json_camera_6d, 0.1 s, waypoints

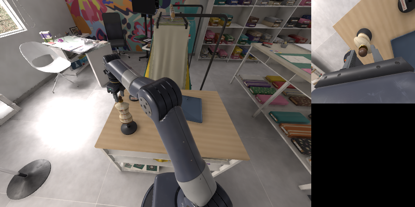R -218 -37 666, -10 67 74, 37 -66 65, 46. Base. Head 6 45. Camera 1534, 0 -70 -71
{"arm": {"position": [-0.218, -0.037, 0.666], "rotation": [-0.922, -0.341, 0.185, 0.375, -0.661, 0.650], "gripper": 0.046}, "base": [0.000, 0.000, 0.000], "head": [0.098, 0.794]}

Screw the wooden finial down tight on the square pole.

{"arm": {"position": [-0.218, -0.036, 0.666], "rotation": [-0.948, -0.222, 0.226, 0.317, -0.676, 0.665], "gripper": 0.046}, "base": [0.000, -0.001, 0.000], "head": [0.092, 0.794]}
